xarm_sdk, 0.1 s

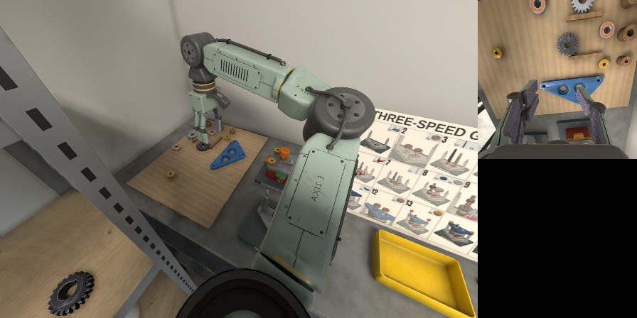R 735 129 137, -1 0 -100, 84 -54 -1, 66. Base. Head 3 44. Camera 238 4 492, 72 4 -69, 5 -100 0
arm.set_servo_cartesian([735.5, 128.6, 136.7, -179.5, 0.5, 57.6])
arm.set_gripper_position(468)
base.move(0.0, 0.0, 0.0)
head.move(3.1, 43.9)

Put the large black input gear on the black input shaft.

arm.set_servo_cartesian([775.7, 162.7, 118.2, -180.0, 0.1, 57.6])
base.move(-0.2, 0.1, 0.0)
